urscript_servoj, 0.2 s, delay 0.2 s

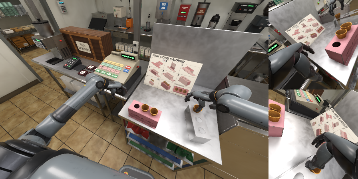R joints 52 85 -67 119 74 -37 15, 560 -232 1041, 0 -1 -100, 79 61 -1, 64, tips 17 7 123, 27 87 125, 6 88 125, -13 40 67. L joints 4 48 -6 117 67 -64 -12, 533 248 1013, 3 -19 -98, -77 62 -14, 56, tips 17 3 123, 28 -95 125, 6 -44 75, -13 -41 66. Torso joints 774. Base. Camera 128 22 1530, 67 20 -72, 28 -96 0
servoj([0.9045, 1.4805, -1.1640, 2.0848, 1.2886, -0.6498, 0.2661]) # right
rq_move(84) # right
set_thumb([0.017, 0.007, 0.123]) # right
set_index([0.027, 0.087, 0.125]) # right
set_middle([0.006, 0.088, 0.125]) # right
set_ring([-0.013, 0.040, 0.067]) # right
servoj([0.0639, 0.8326, -0.1043, 2.0425, 1.1756, -1.1167, -0.2163]) # left
rq_move(106) # left
set_thumb([0.017, 0.003, 0.123]) # left
set_index([0.028, -0.095, 0.125]) # left
set_middle([0.006, -0.044, 0.075]) # left
set_ring([-0.013, -0.041, 0.066]) # left
set_torso([0.774])
set_base([0.000, 0.000, 0.0000])

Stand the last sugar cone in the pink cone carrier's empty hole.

servoj([0.9025, 1.5142, -1.1441, 1.9645, 1.5148, -0.6404, 0.0105]) # right
set_index([0.027, 0.086, 0.125]) # right
set_ring([-0.013, 0.040, 0.066]) # right
servoj([0.0629, 0.8329, -0.1032, 2.0430, 1.1762, -1.1170, -0.2170]) # left
set_index([0.028, -0.094, 0.125]) # left
set_middle([0.006, -0.044, 0.074]) # left
